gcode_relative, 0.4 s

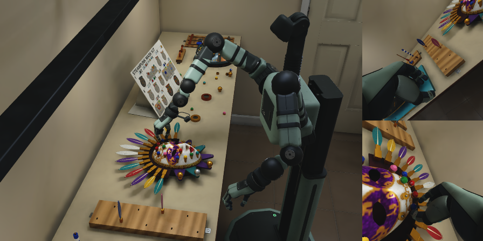R 574 -107 114, 1 1 -100, 95 31 1, 12, tips 13 22 104, 13 56 105, 5 37 62, -8 34 55. L 353 438 240, 0 1 -100, -98 18 0, 27, tips 13 -20 104, 18 -58 105, 3 -59 105, -10 -59 102. Base. Camera 615 1317 1249, -7 -80 -59, -99 10 -1

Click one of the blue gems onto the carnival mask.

T1 G91 G1 X-0.8 Y0.8 Z-0.6 A0.0 B0.1 C1.0 S4.6
T1 M100 (thumb) 0.2 3.5 0.0
T1 M100 (index) 1.1 -6.3 0.2
T2 G91 G1 X0.0 Y0.0 Z0.0 A0.0 B0.0 C0.0 S26.3
